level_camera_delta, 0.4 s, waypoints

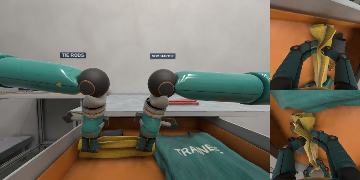R 22 211 304, -20 92 34, -2 34 -94, 4, tips 0 -24 145, 12 -4 144, -12 -3 145. L -141 210 302, -18 92 34, 0 -35 94, 3, tips 0 22 144, 12 1 144, -12 2 144. Base. Head 0 3. Camera 276, 0 5 100, 100 0 0

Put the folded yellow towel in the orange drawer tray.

R502522476496500499496t500525490i500484491m500483489 L499522477496499501497t500476489i500515491m500515491 B500500500
